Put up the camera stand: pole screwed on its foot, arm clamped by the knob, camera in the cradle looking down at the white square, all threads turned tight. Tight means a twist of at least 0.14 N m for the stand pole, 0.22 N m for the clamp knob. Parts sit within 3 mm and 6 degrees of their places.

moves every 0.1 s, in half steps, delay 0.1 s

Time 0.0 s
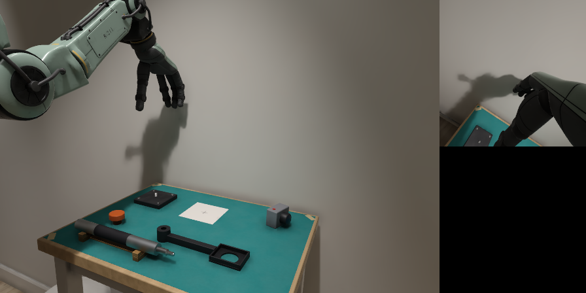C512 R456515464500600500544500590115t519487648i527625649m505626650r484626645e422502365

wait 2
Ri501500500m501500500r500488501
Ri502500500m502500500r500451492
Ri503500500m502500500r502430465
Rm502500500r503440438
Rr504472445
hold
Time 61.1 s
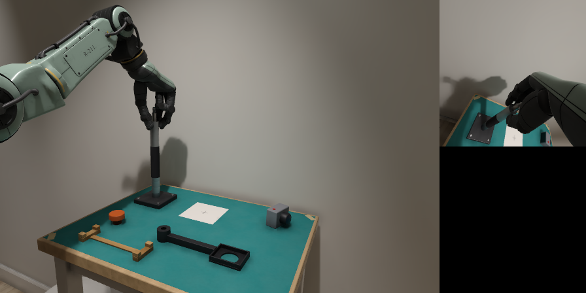C512 R457526453500600500560500580017t514539648i533574650m508575650r486548573e417508353

R510454492500498498500i500501500m500502500
R541470473502492494500t501494500i500506499m500506499r500500502
R565498452504486492500t503491501i499509500m500509500r500500504
R570522436502478490500t504490500i499509500m500509500r500500505
R560538428502474490500i499506500m500505500r500500504
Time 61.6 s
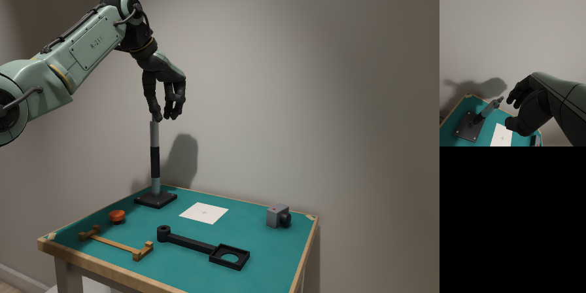C512 R469522444506600503551494586034t517530649i532583650m508584650r486548576e421510348

R544550425502472492500t502497500m500501500r500500503
R532558423500468494500i499501500
R520564425498466494500t501500500
R512568426496466496500t501500500
R504572428494468498500
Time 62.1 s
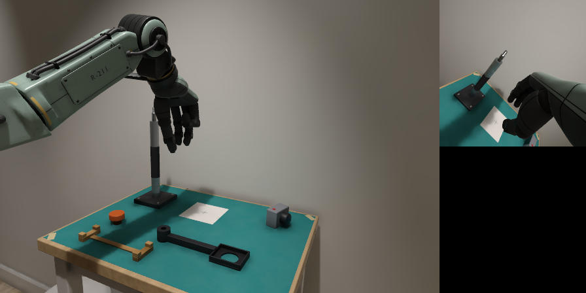C512 R477538423511599505522492597039t519527648i531585650m508585650r486548579e417515329

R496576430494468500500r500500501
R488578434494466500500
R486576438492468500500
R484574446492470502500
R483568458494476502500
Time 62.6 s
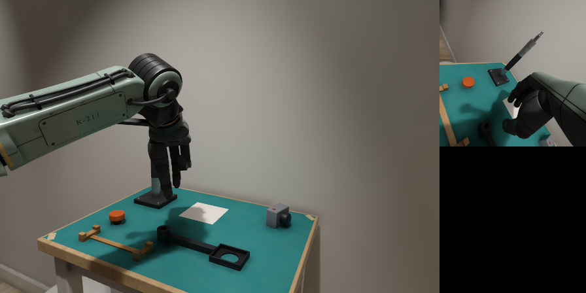C512 R474559405509600503491498600039t519527648i531585650m508585650r486548580e411517320

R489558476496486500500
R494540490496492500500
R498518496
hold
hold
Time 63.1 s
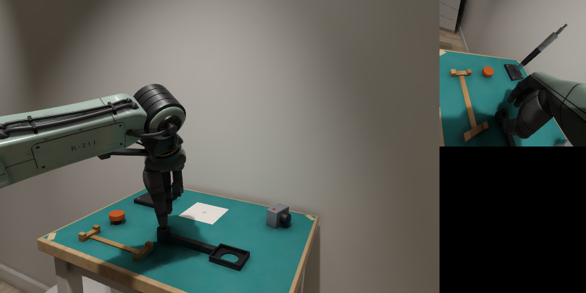C512 R472569401509600501483500599039t519527648i531585650m508585650r486548580e410517319

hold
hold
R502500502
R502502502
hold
